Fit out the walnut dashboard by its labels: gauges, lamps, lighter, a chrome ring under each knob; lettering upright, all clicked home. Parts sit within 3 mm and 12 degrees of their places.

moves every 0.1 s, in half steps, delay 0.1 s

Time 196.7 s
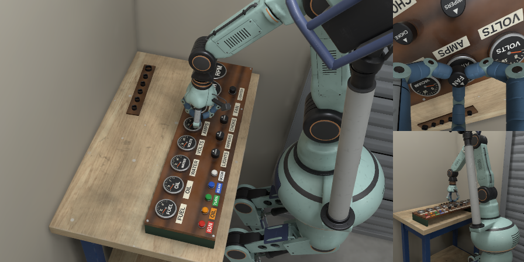C549 R516745480499600500405499470019t500482632i516509631m485509631e579624463

R581496576502542498500
R575500569502534498500
R552508550502520500500
R529512528502508500500
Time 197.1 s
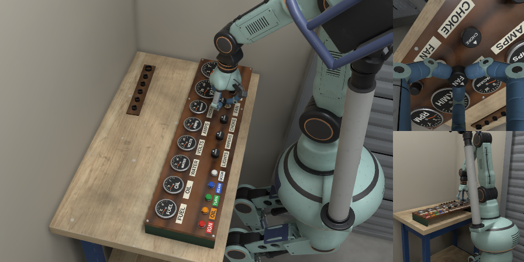C549 R534744497500600500400500502019t500482632i516509631m485509631e587622459

R511508514
hold
hold
R500500500
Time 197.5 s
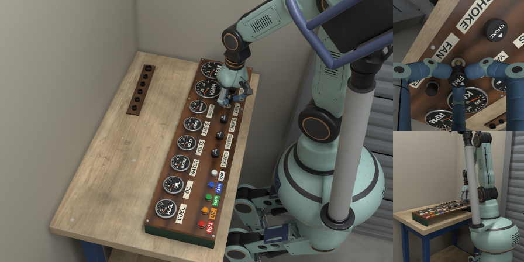C549 R538746500500600500400500506019t500482632i516509631m485509631e586622459

R500502500500500498500i473486476m526483473
R500512500503502495500
R500522500506502492500
R500528500505500495500
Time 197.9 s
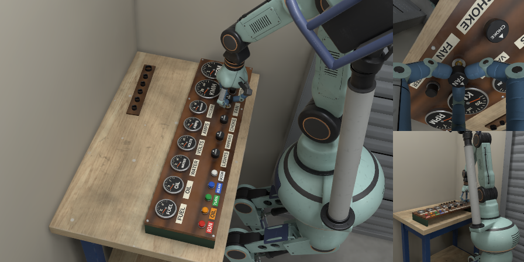C549 R538747500501600501400501506019t500482632i515509631m485509632e585623460

R500530500
R500530500
R500528500
R500526500i474485476m527485475
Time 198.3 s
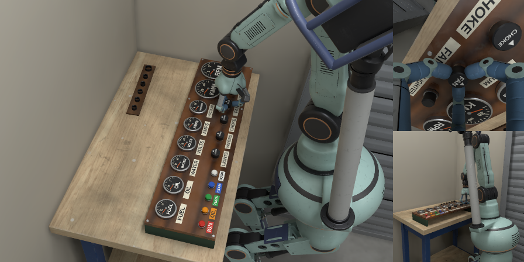C549 R538752501504600503400503506020t500482631i516509631m484509631e581624463

hold
R502516500
R502510500
R502502500
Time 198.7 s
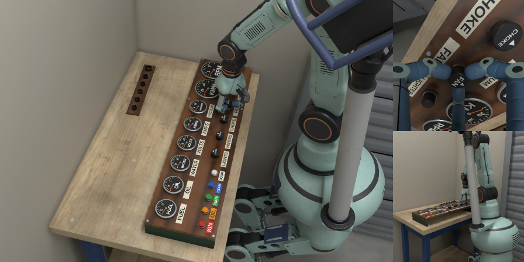C549 R538753501503600504400503506020t500481631i516508630m485509630e580624464

R502498500
R502498500
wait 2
R502496500t500511493i484491489m516491489
R502494500t500499500i499500500m501500500
R500484500t500498500i501501500m499501500
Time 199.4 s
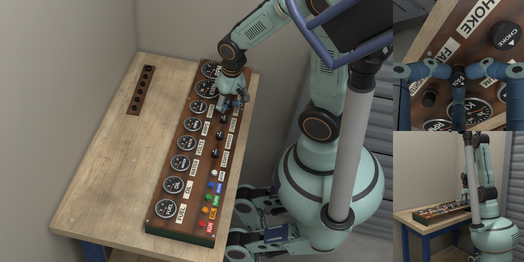C549 R538752501504600503400503506019t500482632i516509631m485509632e581624463

R500468500t500496500i503502500m497502500
R500442500t500489501i508505499m491505499
R500422500t500486504i519511512m481511511
R500410500t500483512i518510514m482510514
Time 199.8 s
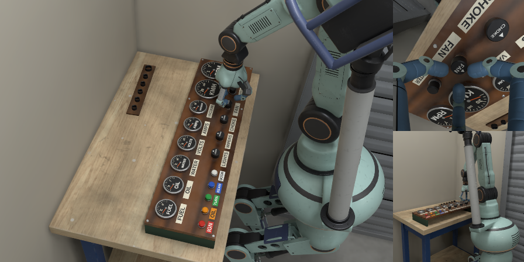C549 R538743501504600503400503506033t500474633i521512632m479513632e586622460

R500414500t500486512m487507511
R500438500i505503504
R500462500
R500482500
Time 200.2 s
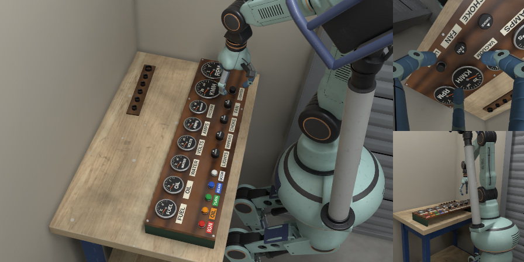C549 R538727500503600503400503506068t500458646i537521645m463522645e596622452

hold
hold
hold
hold
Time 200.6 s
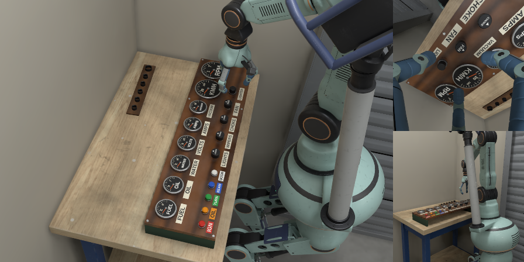C549 R538725501504600503400503506069t500457646i537521645m463522645e597622452

hold
hold
hold
hold
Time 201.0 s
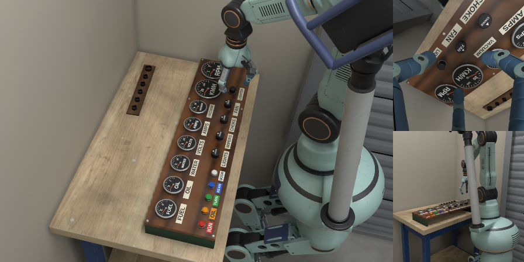C549 R538725501504600503400503506069t500457646i537521645m463522645e597622452

hold
hold
hold
hold
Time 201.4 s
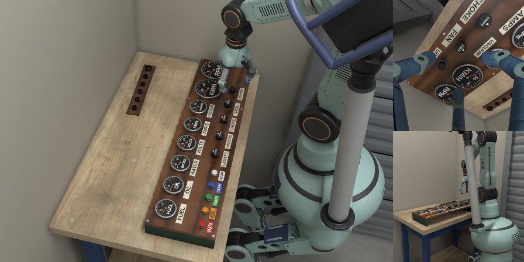C549 R538725501504600503400503506069t500457646i537521645m463522645e597622452

done
